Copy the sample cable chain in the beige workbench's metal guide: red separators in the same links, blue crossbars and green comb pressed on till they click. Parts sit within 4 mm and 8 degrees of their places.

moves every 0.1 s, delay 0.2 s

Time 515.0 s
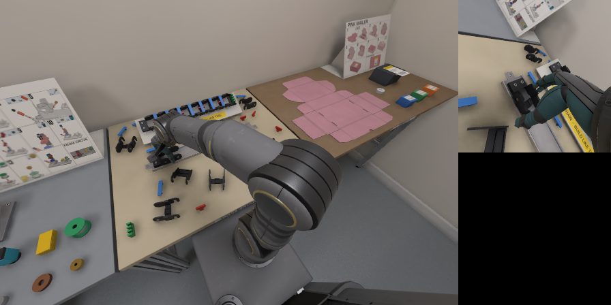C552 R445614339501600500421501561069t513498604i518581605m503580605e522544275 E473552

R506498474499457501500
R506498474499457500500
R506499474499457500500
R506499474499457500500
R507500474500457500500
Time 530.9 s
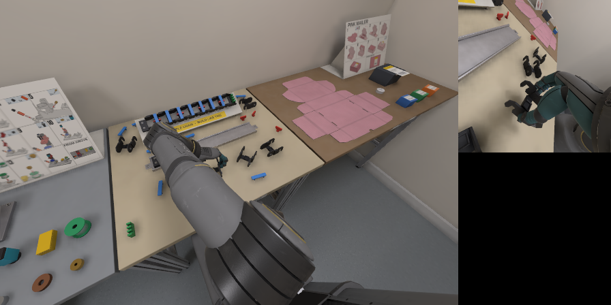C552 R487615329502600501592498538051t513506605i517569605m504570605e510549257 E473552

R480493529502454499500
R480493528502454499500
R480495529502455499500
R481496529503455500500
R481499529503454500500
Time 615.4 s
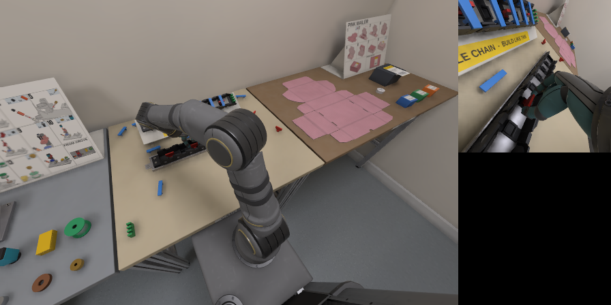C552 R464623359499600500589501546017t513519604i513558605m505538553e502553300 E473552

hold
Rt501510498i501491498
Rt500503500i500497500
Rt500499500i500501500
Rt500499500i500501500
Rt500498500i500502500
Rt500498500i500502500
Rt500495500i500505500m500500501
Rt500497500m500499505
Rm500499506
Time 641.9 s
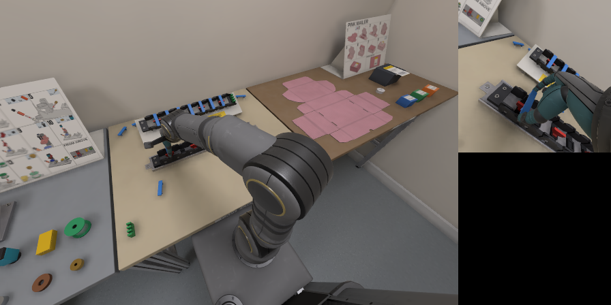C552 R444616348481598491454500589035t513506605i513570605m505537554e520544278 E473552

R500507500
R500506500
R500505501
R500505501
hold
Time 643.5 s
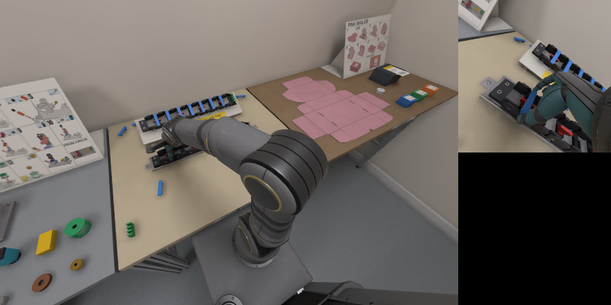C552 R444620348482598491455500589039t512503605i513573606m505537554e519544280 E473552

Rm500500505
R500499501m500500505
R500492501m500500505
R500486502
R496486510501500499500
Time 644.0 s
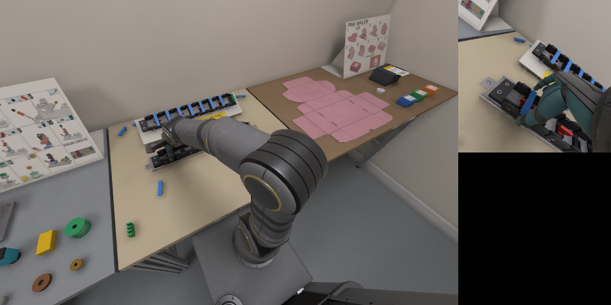C552 R444620348482598491455500589043t512501605i513577606m505536559e519544280 E473552

R491491519502499499500m500500501
R489497523503499499500
R490501521504499499500
R493504513
R497506506
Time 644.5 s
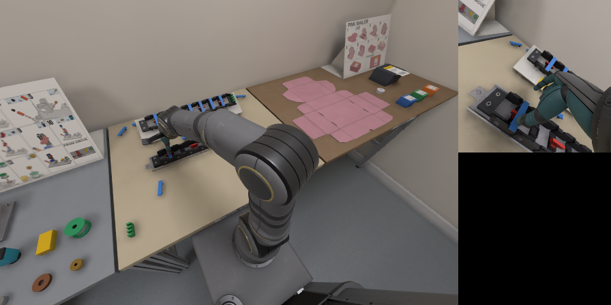C552 R439617353483598493453498588043t512501605i513577606m505536562e515546283 E473552

R499510502
R501513501
R501514500
R500516500
Rt501501500
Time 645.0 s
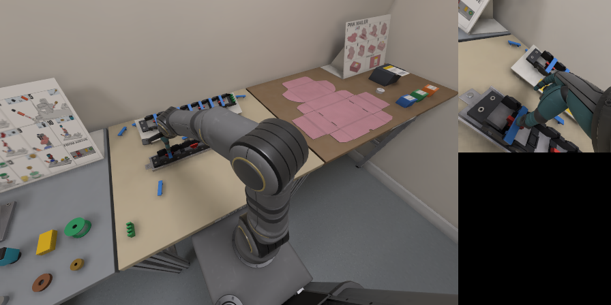C552 R438618356483598495453497588044t512500604i513577606m505536562e514545286 E473552

R501516500
hold
Rt502502501
R502515499502501501500t502503501
hold
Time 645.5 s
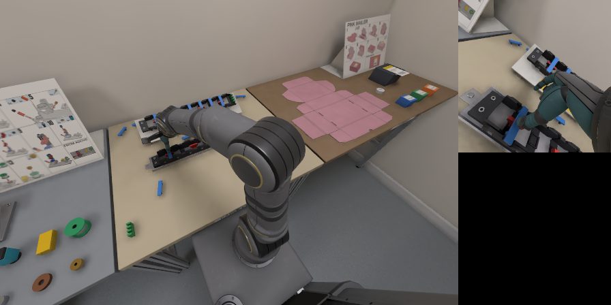C552 R438618356484598493453499588044t512500604i513577606m505536562e513546288 E473552

Rt503503501
R502514500
R501510500
R501505500
R501502500
R500497501t504500502i500503500
R492487504501503503500t504499501
R483475509500506505500
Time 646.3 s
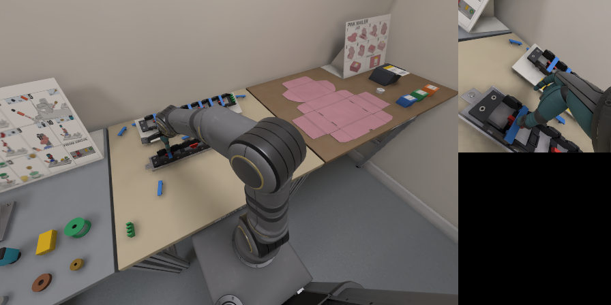C552 R440618356485599493453499588043t512501604i513577606m505536562e515546287 E473552

R470464514498510508500t500498500
R460460519496513509500t498498499
R451466523495515511500
R446476525496517513500
R443489526496518514500
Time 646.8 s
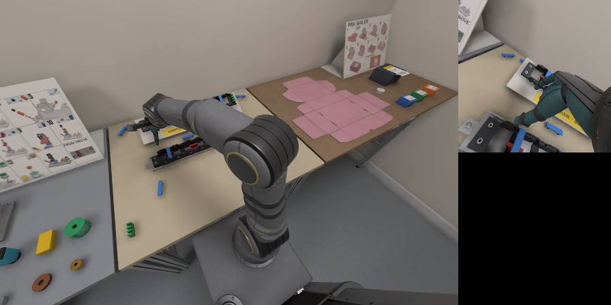C552 R431607360477597493463498593046t515499605i513580606m505536562e513546290 E473552

R442499526497519514500
R442512525498519514500
R443522525499518514500
R447532522500516514500
R453536520500514512500
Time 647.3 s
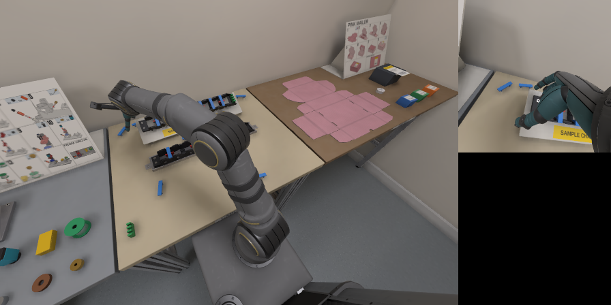C552 R403604370457590495489500599047t513498604i513580606m505536562e494558303 E473552

R463534515500512510500
R473527511501509508500
R484517507
R493508503
R499502502500501501500
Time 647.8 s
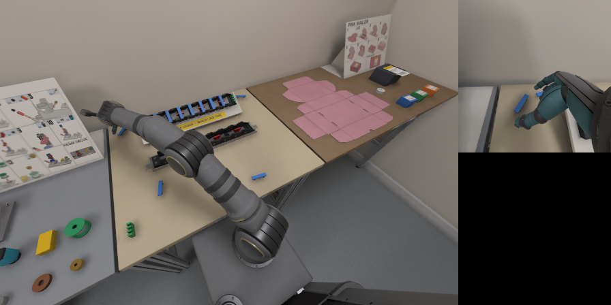C552 R384617378443582505509501600047t513498604i513580606m505536562e477575308 E473552

hold
hold
R496504507
R492507513
R493511512
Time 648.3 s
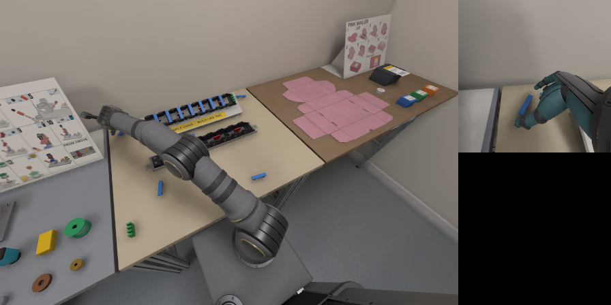C552 R381619379442581506511500599047t513498604i513580606m505536562e475577308 E473552

R497513507
R500515502
R501517501t500503500i500498500
R501515501t500506500i500496500
R501511501i500496500
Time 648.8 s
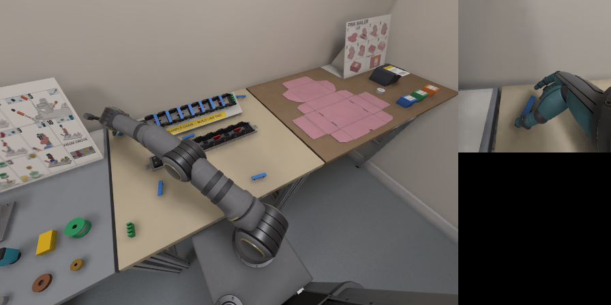C552 R379624383442581506511500599047t513498604i513580606m505536562e472584311 E473552

R501506500t500505500i500496500
Rt500505500i500496500
R500500500i500496500
Rt500504500i500496500
Rt500499500i499500500
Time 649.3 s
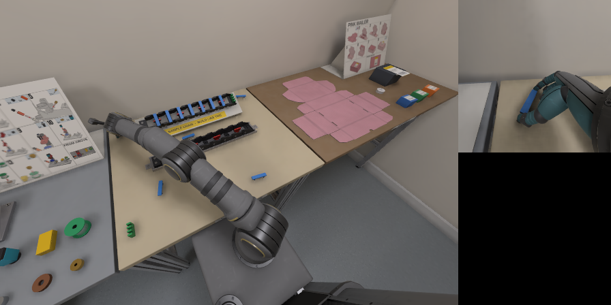C552 R379628383442581506511500599037t513505604i513574606m505536562e472585311 E473552

Rt500503500i500496500
Rt500508500i500492500m500500498
Rt500511500i501489500m500500497
hold
Rt500512499i501489499m500500497
Rm500500497
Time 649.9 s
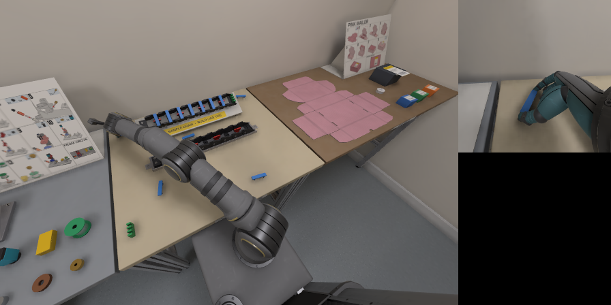C552 R379628383442581506511500599034t513508605i513572606m505536560e471585311 E473552

hold
R502499500m500500497
hold
hold
Rm500501498
hold
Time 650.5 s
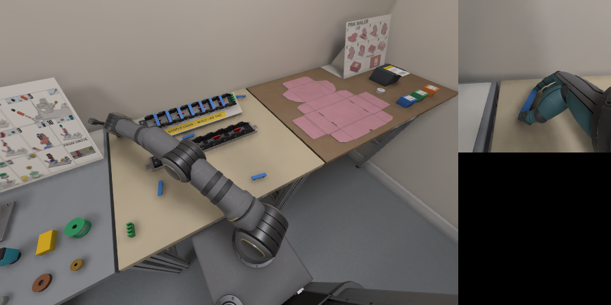C552 R379628383442581506511500599033t513508605i513572605m506536555e472585311 E473552

hold
R501494501
R501489501
R501487500
R502485499
R510476497500498500500
R521465493500495500500
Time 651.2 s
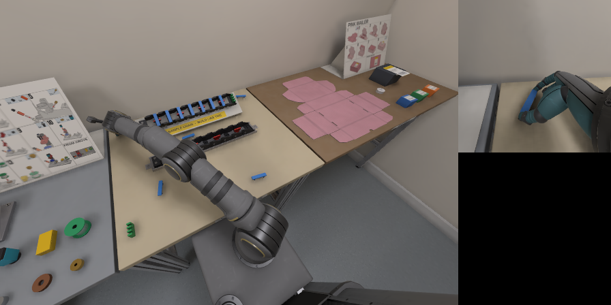C552 R379626383442581506511500599034t513508605i513572605m506537553e472584311 E473552

R536455488500492500500e541445492
R549452482500489500500
R559456478500486500500
R565464475500485500500
R567477474499484499500
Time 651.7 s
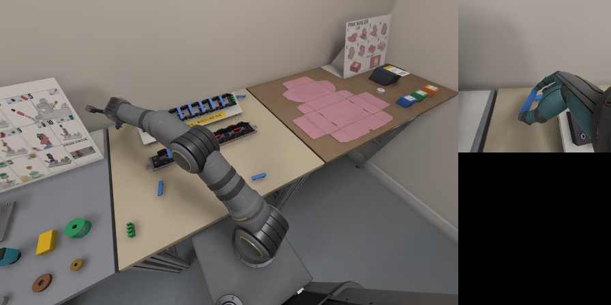C552 R389611379441581502503500600034t513508604i513572605m506537553e484568308 E473552

R568489473499484499500
R566503474499484499500
R564514476500484499500
R562521477500485499500
R560525478499485499500
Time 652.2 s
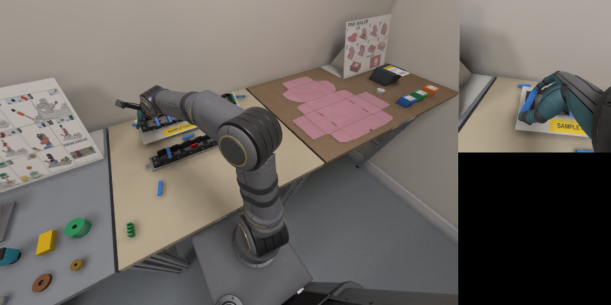C551 R418600365442581489481500598034t513508604i513572605m506537553e510548294 E473552

R557525479499486500500
R553523481500486500500
R546519484500488501500
R537515487500491501500
R525511491499494501500
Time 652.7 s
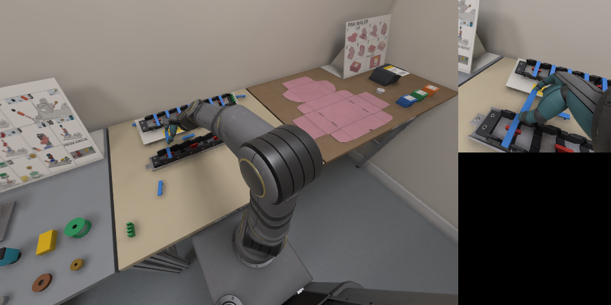C552 R444611357447581477461500592034t513508604i513572605m506537553e517545282 E473552

hold
R505502499499498500500
hold
hold
R500500500
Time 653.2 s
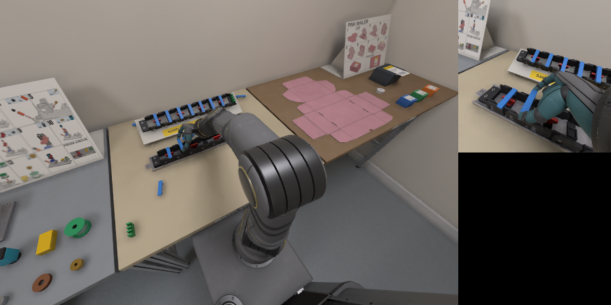C552 R455615353448581472453500588034t513508604i513572605m506537553e516545278 E473552

R500502500t501511499m500500499
R500506500500501499500
R500508500
R500509500
R500508500501501500500
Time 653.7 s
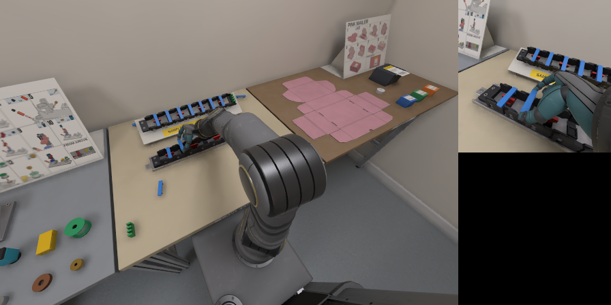C552 R455616353449581472453501588034t513508604i513572605m506537553e517545279 E473552

R500506501
R500505501
R500505501
hold
hold
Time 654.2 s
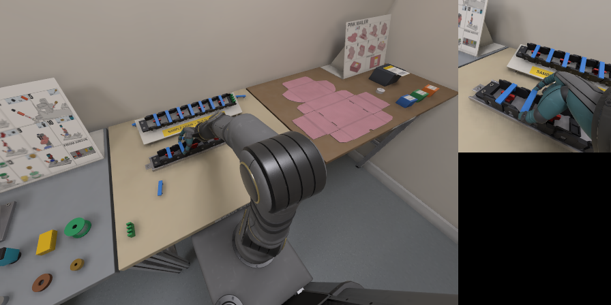C552 R455619353449582473454500589034t513508604i513572605m506537552e517545280 E473552

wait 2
Rt501506500i500494500
Rt500499500i500499500
Ri500501500
Rt500499500i500502500
Rt500498500i500502500
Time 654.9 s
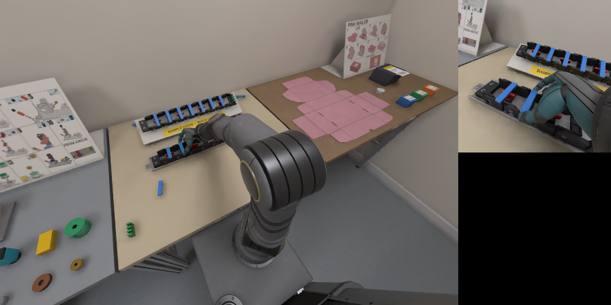C552 R455620353449581473454500589035t513507605i513572605m506537552e517545280 E473552

Rt500497500i500503500
Rt500495500i500504500m500499504
Ri500503500m500499506
Rm500499507
Rm500500505
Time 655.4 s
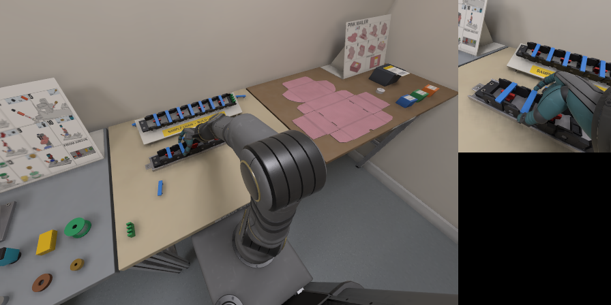C552 R455620353449581473454500589040t513504605i513576605m506537553e517545280 E473552

R500496501m500500504
R500489501
R498485504501500497500
R495487509504500492500
R492492513507500487500
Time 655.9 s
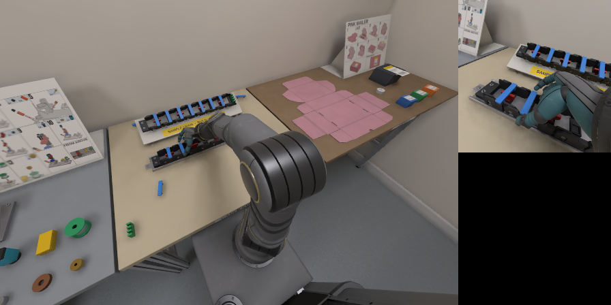C552 R455619353449582473454500589043t513501604i513578605m506536561e517545280 E473552

R491495513509500485500
R491497512510500485500m500500501
R491498510510500485500
R492499509510501485500
R493501509510501484500
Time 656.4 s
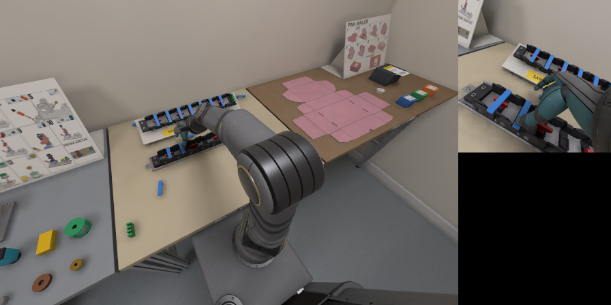C552 R452616358464591481454499589043t513501604i513578605m506536562e516545280 E473552

R494502507509500487500
R496504505
R499507503503500497500
R500511501
R501513501
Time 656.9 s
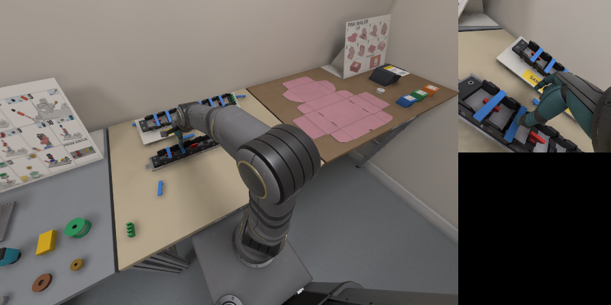C551 R449616359483598494454497589043t513501604i513578605m506536563e516545280 E473552

R501515500
R500515499
R500515498t499502500
R500515498
Rt498503501
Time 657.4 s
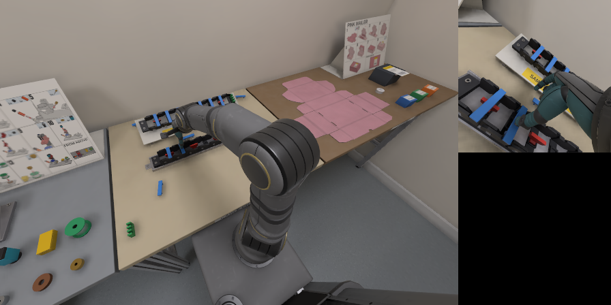C552 R449618362484598494454497589045t514499604i513578605m506536563e517545287 E473552

hold
hold
R500509499t498503501
R500504499
R500501499t497503501
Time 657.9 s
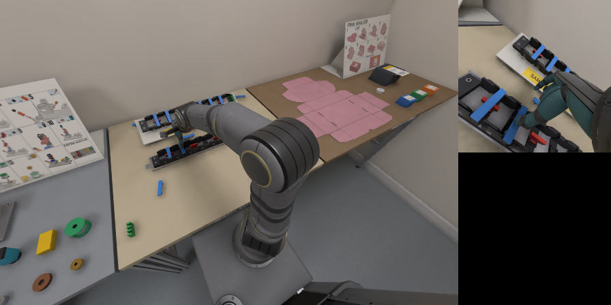C552 R449618362484599493454499589044t514500604i513578605m506536563e517545287 E473552

R500499499
R500499500
hold
hold
R501500501t499501499
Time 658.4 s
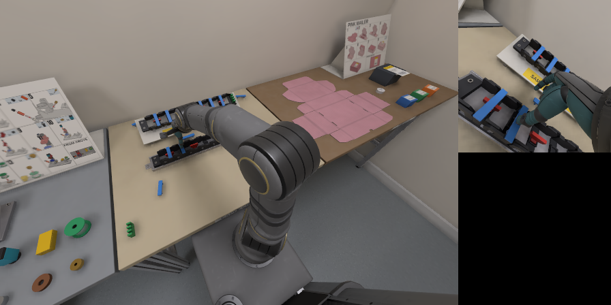C552 R451617362484599494454497589042t512502605i513578605m506536563e518545284 E473552

hold
R500497497t500497499i500502500
R498491488500502499500t501496500e499499485
R495487475501504498500t501496500i500502500
R492487461501507496500
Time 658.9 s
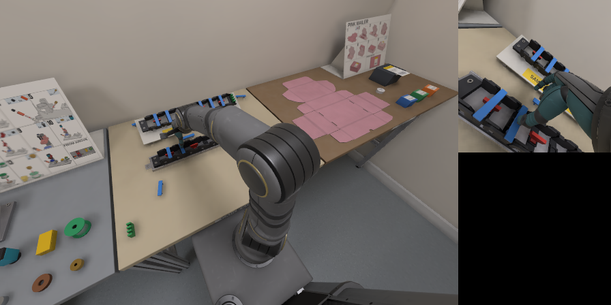C551 R449617358483598495454497589043t511502604i513579605m506536563e516545280 E473552

R491490451501509495500t501499500
R489495444501510494500
R488498440501510493500
R488501437501510493500
R489505440500510493500
